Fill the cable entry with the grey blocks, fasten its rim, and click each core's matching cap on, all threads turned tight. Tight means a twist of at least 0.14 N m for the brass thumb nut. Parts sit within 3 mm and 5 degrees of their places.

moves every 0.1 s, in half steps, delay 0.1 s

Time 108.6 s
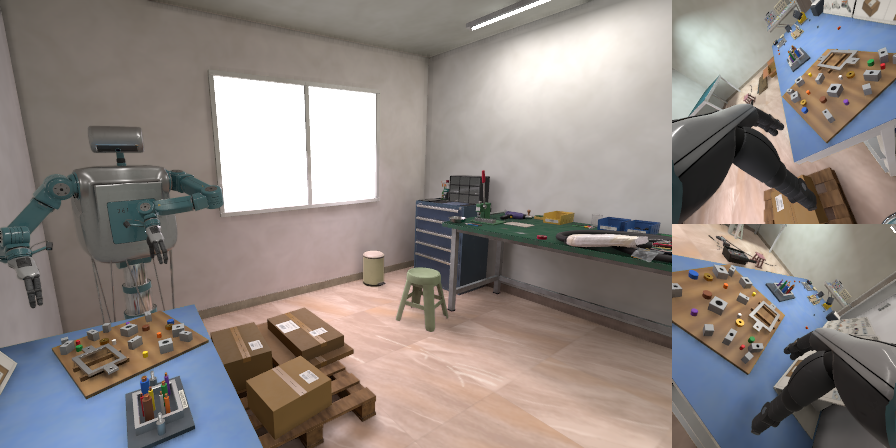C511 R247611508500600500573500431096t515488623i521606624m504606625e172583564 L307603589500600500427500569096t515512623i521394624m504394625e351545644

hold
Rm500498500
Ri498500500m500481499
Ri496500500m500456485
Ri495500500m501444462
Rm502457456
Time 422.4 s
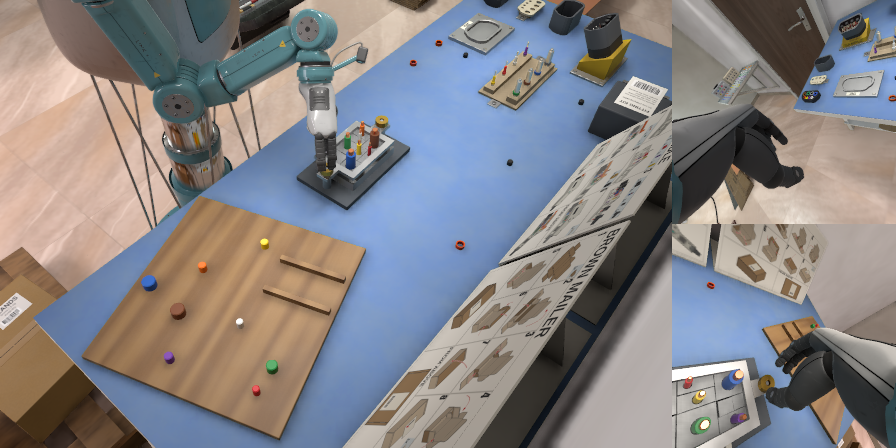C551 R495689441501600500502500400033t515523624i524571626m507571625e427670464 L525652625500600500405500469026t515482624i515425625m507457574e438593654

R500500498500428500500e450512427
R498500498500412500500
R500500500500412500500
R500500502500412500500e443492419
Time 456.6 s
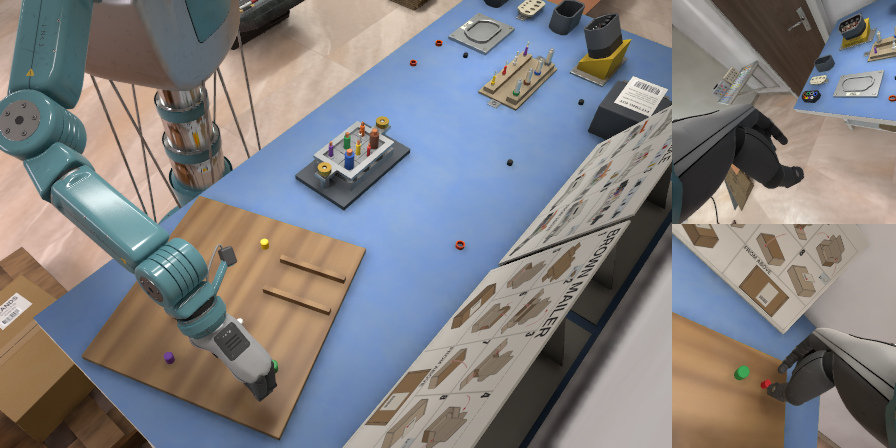C551 R470699334500600500574500433011t515529625i515565625m506544574e398633395 L525652625500600500405500469026t515482624i515425625m507457574e438594654

R498532502
R498538502
R500532502
R500520502
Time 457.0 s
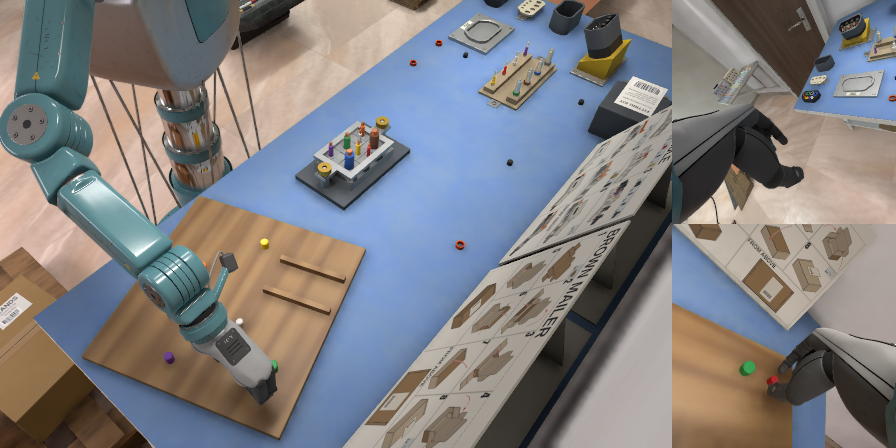C551 R469705334500600500574500433011t515529625i515565625m506544574e400636396 L525652625500600500405500469026t515482624i515425625m507457574e438594654

R500508500
hold
hold
Rt500505500i500497500
Rt500507499i500495500
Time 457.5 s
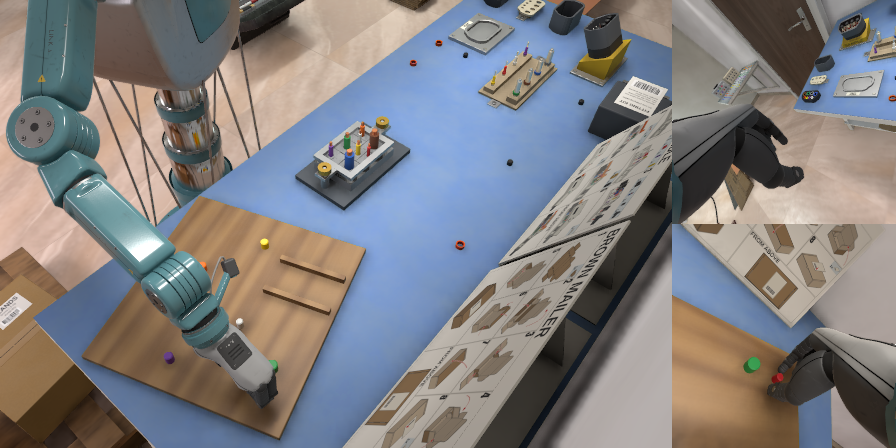C551 R469707335500600500574500433011t515529625i515565625m506544574e401637397 L525652625500600500405500469026t515482624i515425625m507457574e438594654

Rt500507499
Rt500506500i501495500
Rt500504500i501495500
Rt500501500
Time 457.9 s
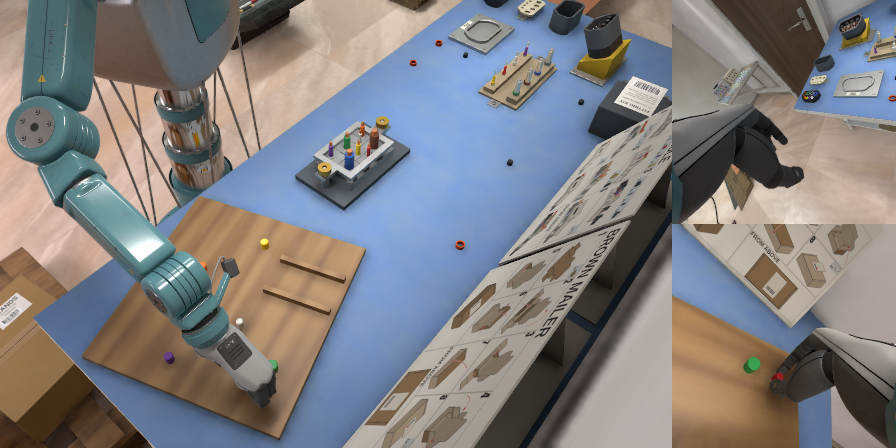C551 R469707335500600500574500433002t515535624i516560626m506544574e401637397 L525652625500600500405500469026t515482624i515425625m507457574e438594654

Rt500503499i500496499m500500499
Rt500504498i500495498m500500497
Rt501507498i501494498
Rt501507498m500500497
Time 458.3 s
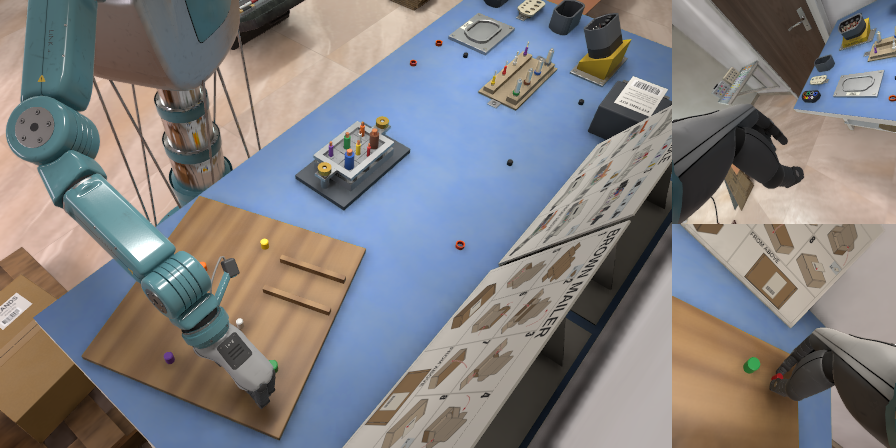C551 R469707335500600500574500433000t515536625i516558626m506544573e401637397 L525652625500600500405500469026t515482624i515425625m507457574e438594654

Rm500500497
Rm500500497
hold
Rm500500497
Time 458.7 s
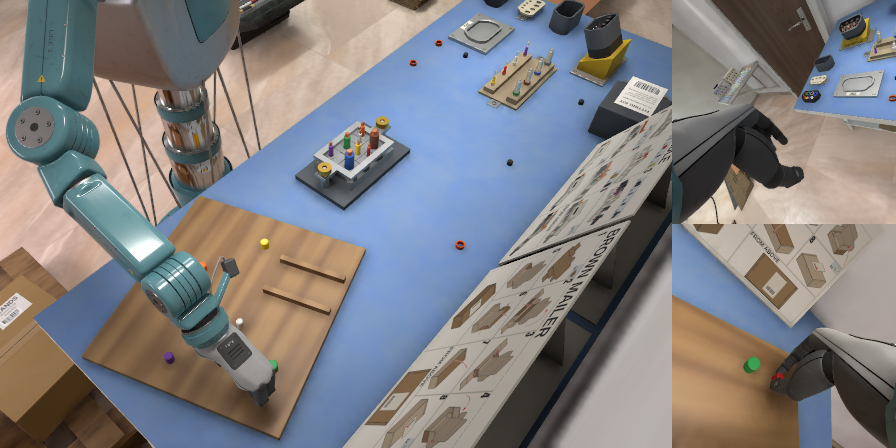C551 R469707335500600500574500433000t515536624i516558626m506544569e401637397 L525652625500600500405500469026t515482624i515425625m507457574e438594654

hold
R500496500
R500486500
R500464500
R502444506
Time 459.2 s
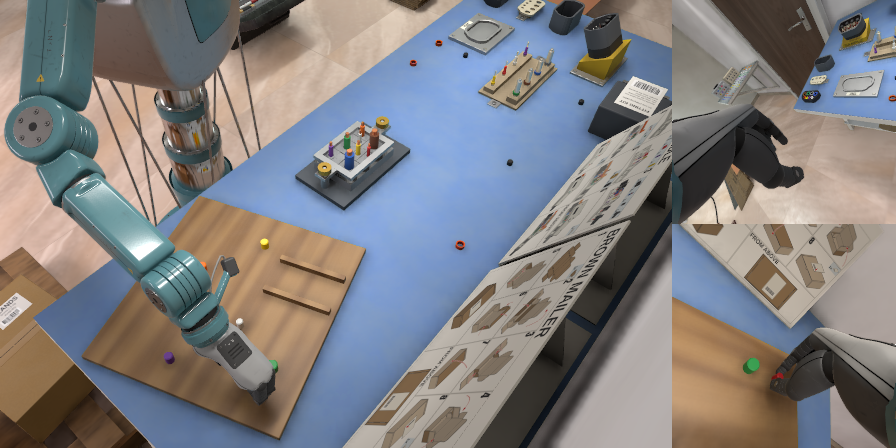C551 R469706335500600500574500433000t515536624i516558626m506544567e400637397 L525652625500600500405500469026t515482624i515425625m507457574e438594654

R516434537
R530436576502502500500
R540456606502504500500
R547478622500506500500
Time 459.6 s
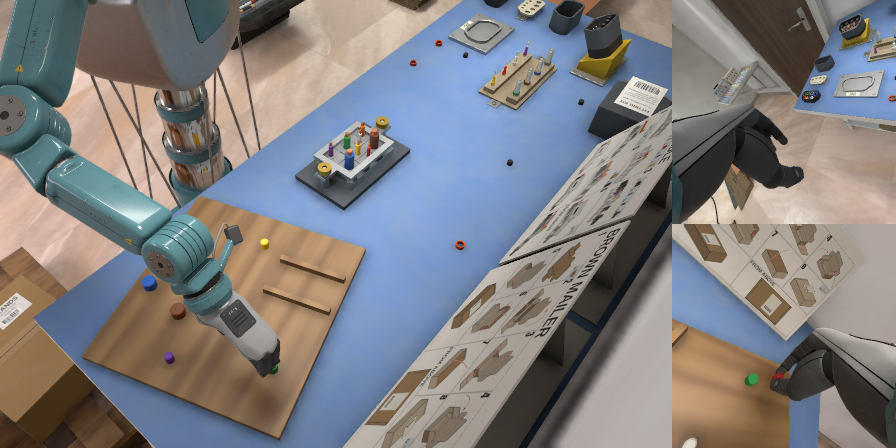C551 R473693343500600500574500433000t515536624i516558626m506544567e393630394 L525652625500600500405500469026t515482624i515425625m507457574e438594654

R549488627500508500500
R551490627502508500500
R551490627502508500500
R551490627502508500500
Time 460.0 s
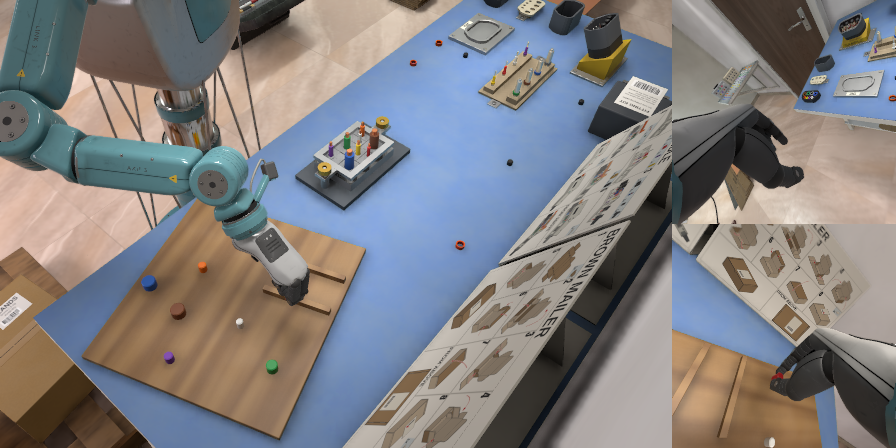C551 R482689369500600500570500429000t515536624i516558626m506544567e393636397 L525652625500600500405500469026t515482624i515425625m507457574e438594654

R551488627500508500500
R551488627500510500500
R549490627502510500500
R549490627502508500500
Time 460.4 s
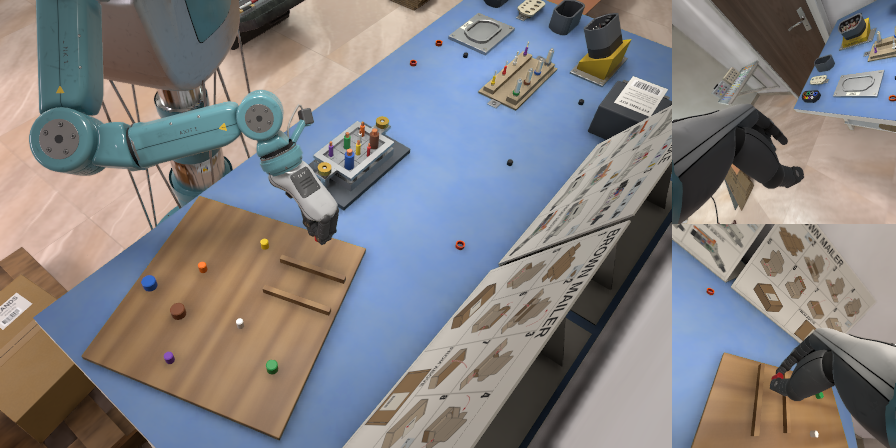C551 R493687396500600500565500424000t515536624i516558626m506544567e405648405 L525652625500600500405500469026t515482624i515425625m507457574e438594654

R549490627500508500500
R549490627500508500500e588532569
R549490627500508502500e588522573
R549490625500506502500
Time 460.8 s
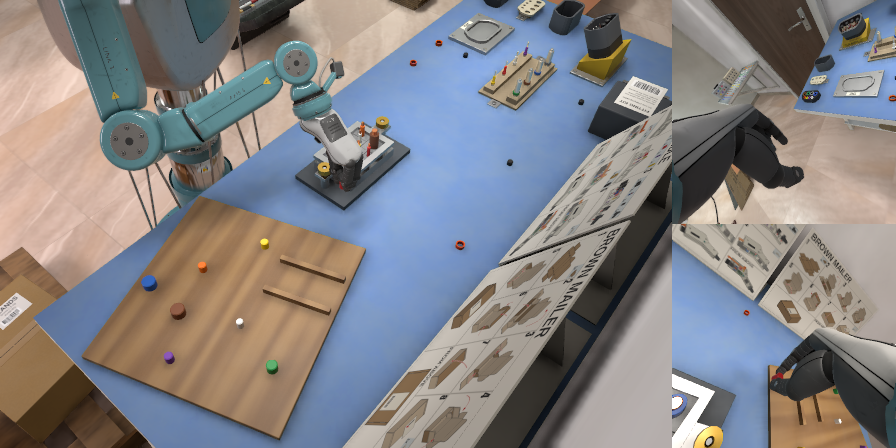C551 R504685424500600500560500420000t515536624i516558626m506544567e423657419 L525652625500600500405500469026t515482624i515425625m507457574e438594654

R549494621502506500500
R544498612
R528514579500502500500
R514528543500502500500
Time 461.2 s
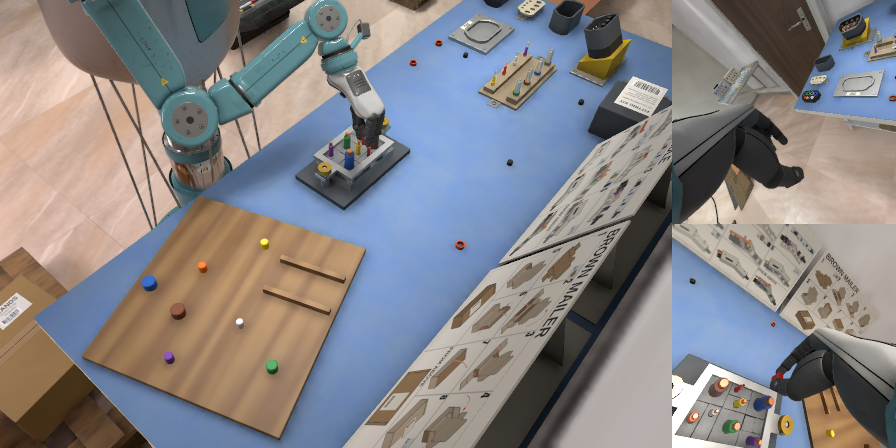C551 R514683450500600500556501417000t515536624i516558626m506544567e439660436 L525652625500600500405500469026t515482624i515425625m507457574e438593654

R507524516
hold
Rt502506498
hold
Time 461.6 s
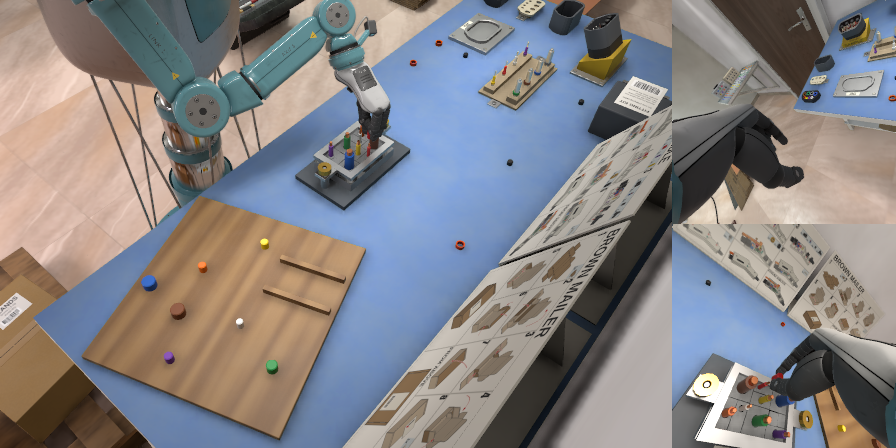C551 R516687456500600500555500417000t515536624i516558626m506544567e441660441 L525652625500600500405500469026t515482624i515425625m507457574e438593654

hold
hold
hold
R498502500500500498500
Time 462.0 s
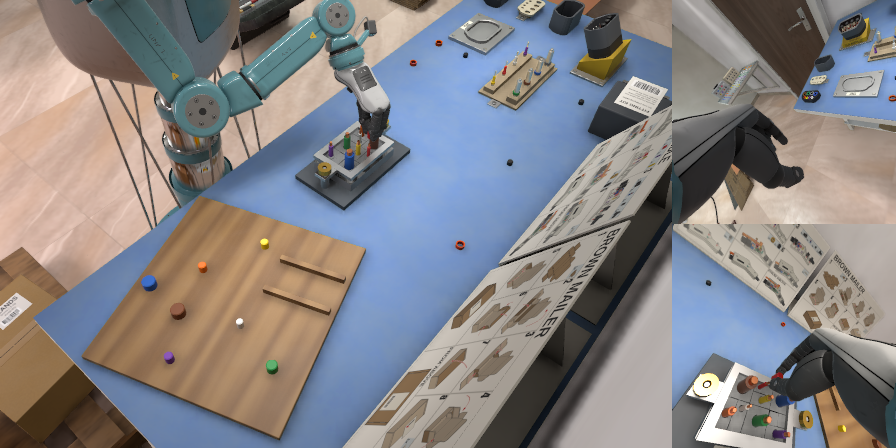C551 R516687456500600500556500417000t516537624i516558626m506544567e441660441 L525652625500600500405500469026t515482624i515425625m507457574e438593654

R496504500
R498510500500500498500
R500516500
R498520500
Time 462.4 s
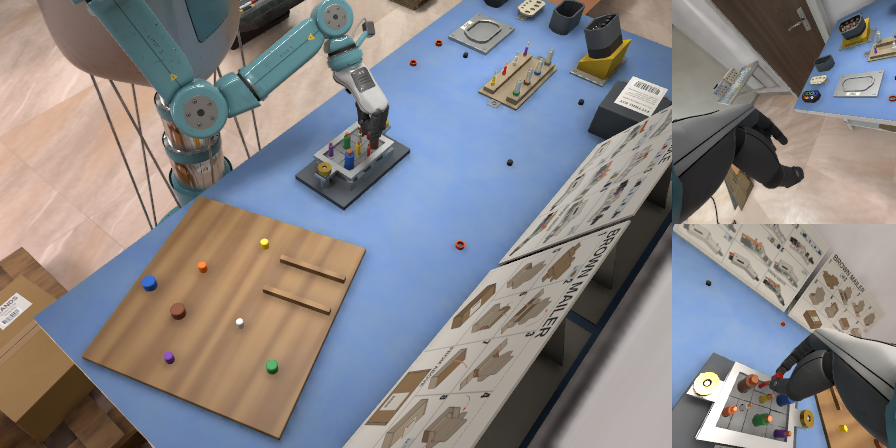C551 R515688456501600500556500417000t516537624i516558626m506544567e440661441 L525652625500600500405500469026t515482624i515425625m507457574e438593654

R498522500
R500520500
R500518500e498500496
R500512502
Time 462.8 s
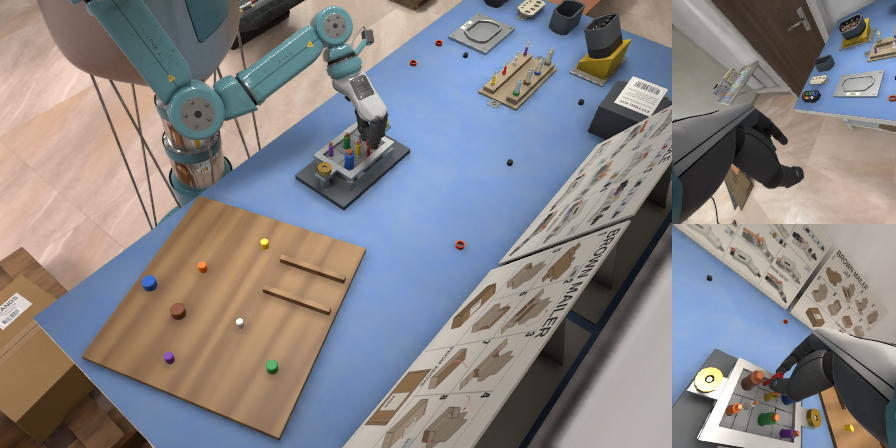C551 R515692456501600500555500417000t516537624i516558626m506544567e438662441 L525652625500600500405500469026t515482624i515425625m507457574e438593654

hold
hold
hold
hold
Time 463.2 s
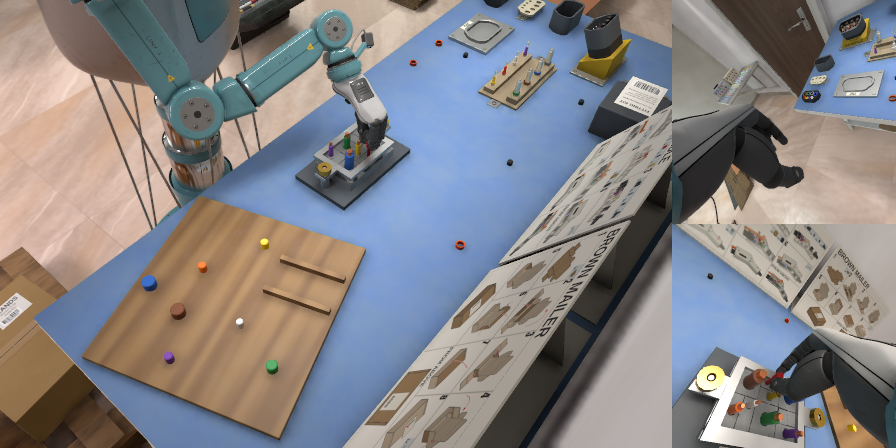C551 R515694456501600500556499417000t516537624i516559626m506544567e438662441 L525652625500600500405500469026t515482624i515425625m507457574e438593654

R500502500t500503500i500497499
R500500500t501500500i500499500
Rt500499500i500501500
R500498500t500498500i500502500
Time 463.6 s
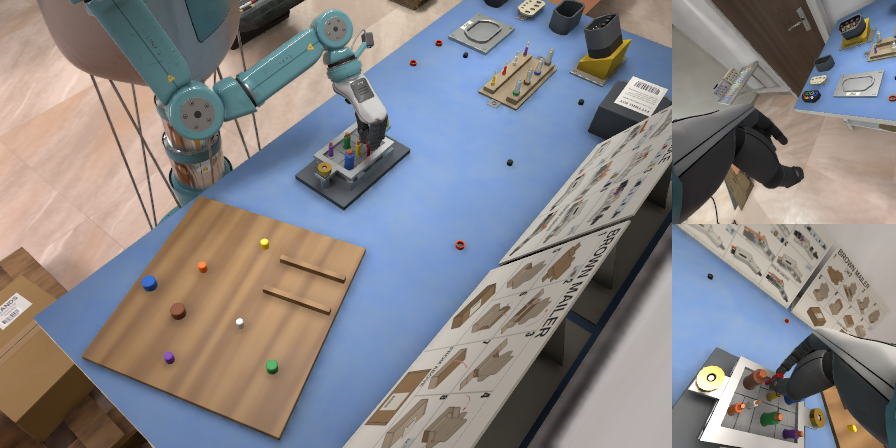C551 R515694456501600500556500417000t516536624i516559626m506544567e438662441 L525652625500600500405500469026t515482624i515425625m507457574e438593654

R500488500t500498500i500502500
R500476500t500497500i500503500
R500470500498500502500t500495500i500505500m500500502
R498470498t499495500i499504500
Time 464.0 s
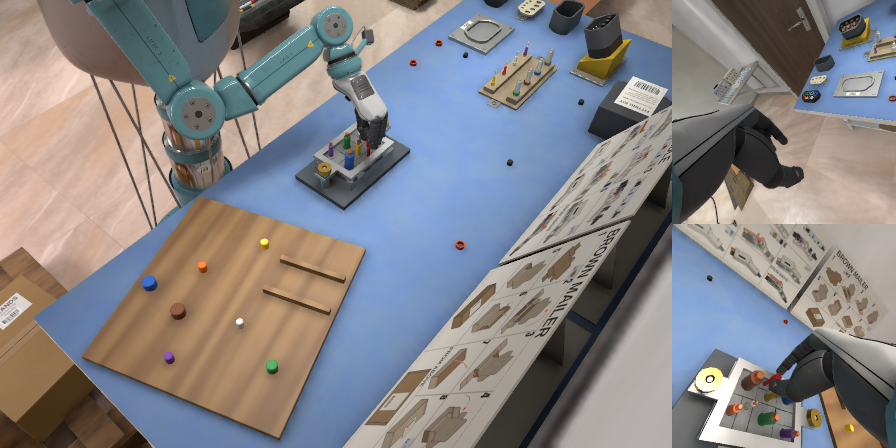C551 R515691456501600500556500417004t516534624i516561626m506544567e439661441 L525652625500600500405500469026t515482624i515425625m507457574e438593654

R489472483m500500502
R478474461502498500500m500500502
R458488430502496502500m500500502
R442502401500494502500m500500502e427498420
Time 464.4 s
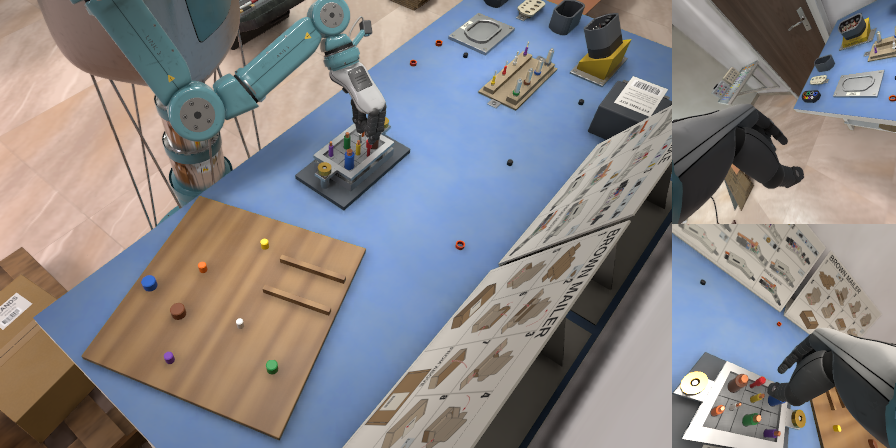C551 R513685452500600500556500417010t515529624i515565626m507544569e439660437 L525652625500600500405500469026t515482624i515425625m507457574e438593654

R432510388500492500500m500500502e407490409
R429512384500492500500m500500502e397480410
R429512384500492500500m500500502e391466416
R429514382500490500500m500500502e389452422
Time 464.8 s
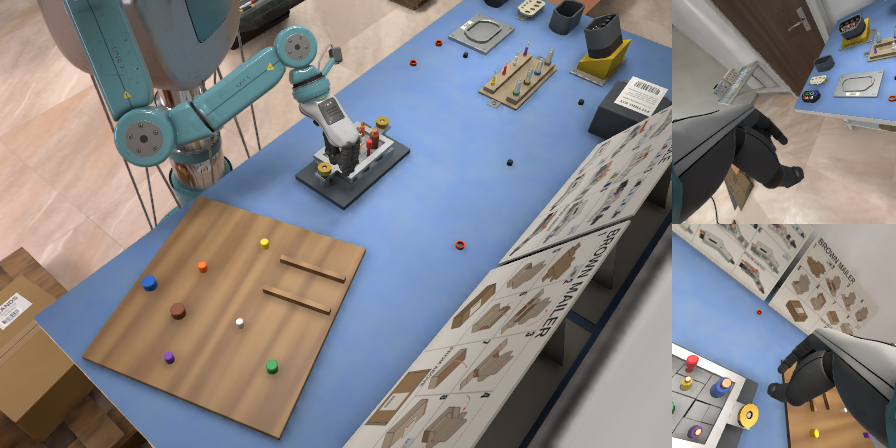C551 R499686429500600500560500420010t515529624i515565626m507544571e420658419 L525652625500600500405500469026t515482624i515425625m507457574e438594654

R429514382500490500500m500500502e388440428
R427514382500490500500
R429512384498490500500
R429512384498490500500
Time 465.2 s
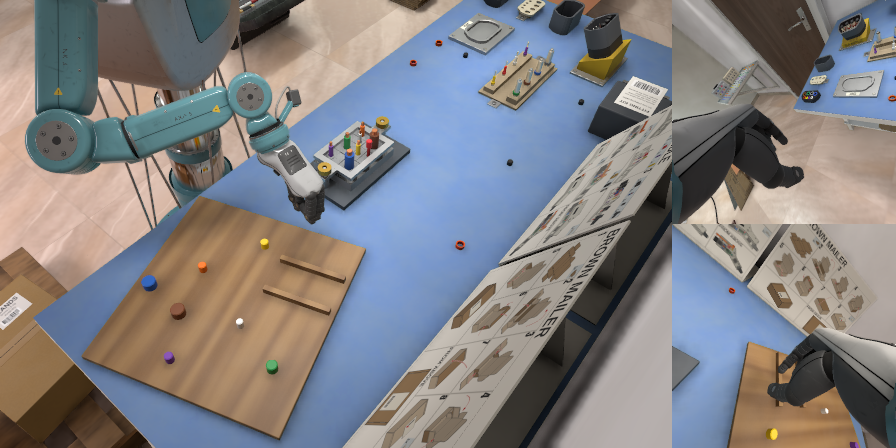C551 R484689404500600501566501425010t515529624i515565626m507543573e396646404 L525652625500600500405500469026t515482624i515425625m507457574e438593654

R429512384500490500500
R429512384500490500500
R434516388500492500500
R438522399498494500500
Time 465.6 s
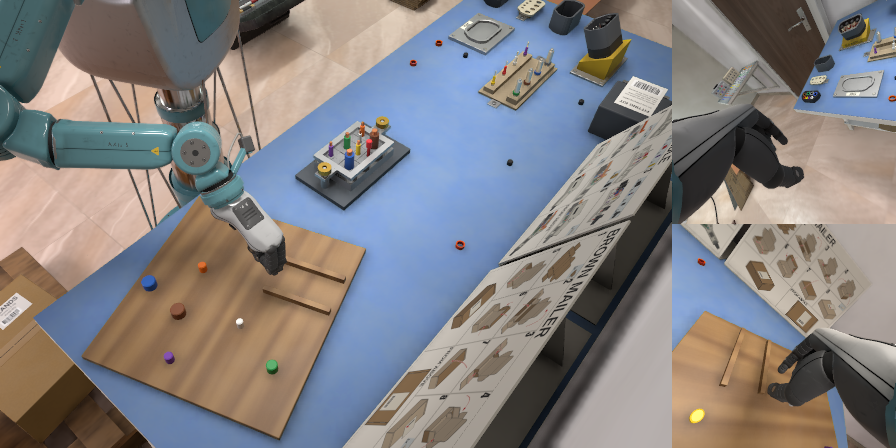C551 R469692379500600501572500431010t515529624i515565626m507544574e380629397 L525652625500600500405500469026t515482624i515425625m507457574e438593654

R458532432498496500500
R478540467
R493530488
hold
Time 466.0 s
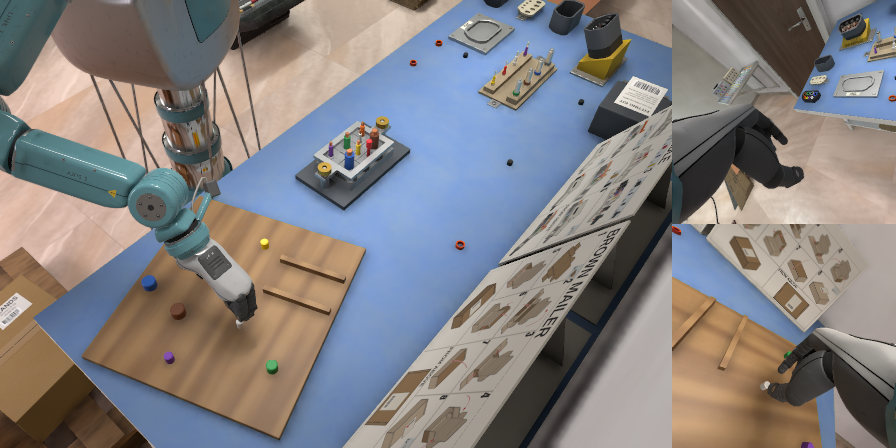C551 R460698364500600500574500433010t515529624i515565626m507544574e375626397 L525652625500600500405500469026t515482624i515425625m507457574e438593654

hold
hold
hold
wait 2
R500516500
